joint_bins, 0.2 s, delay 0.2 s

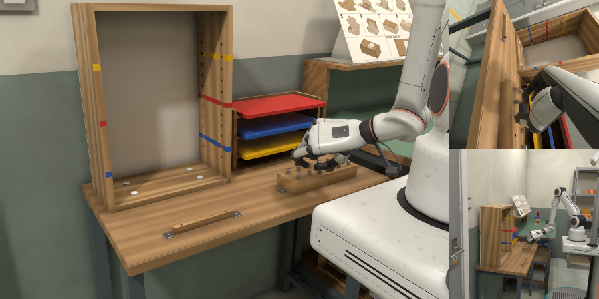R joints 43 37 133 -54 -69 -14, 531 -159 65, 63 -16 -76, 49 84 23, 3, tips 25 49 155, 26 84 157, 9 61 105, -14 57 94, -30 55 85. Torso joints 515. Base. Camera -181 561 480, 80 -49 -35, -52 -85 0

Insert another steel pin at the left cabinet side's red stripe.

128 131 127 129 127 126 6 128 128 128 128 128 128 128 128 128 128 128 128 128 128 128 128 128 128 128
